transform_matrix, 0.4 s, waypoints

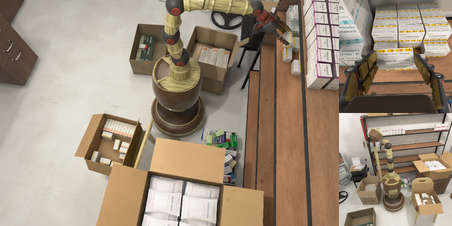R 639 61 1200, 78 0 -62, 0 -100 1, 80. Base. Camera 212 -1007 2323, -12 39 -91, 98 18 -5
matrix: 0.621 0.005 0.784 0.639 0.007 -1.000 0.000 0.061 0.784 0.005 -0.621 1.200; gripper: 0.080
base: 0.000 0.000 0.000

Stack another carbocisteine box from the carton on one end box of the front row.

matrix: 0.626 -0.017 0.780 0.641 -0.012 -1.000 -0.011 0.098 0.780 -0.003 -0.626 1.200; gripper: 0.076
base: 0.001 0.000 -0.001
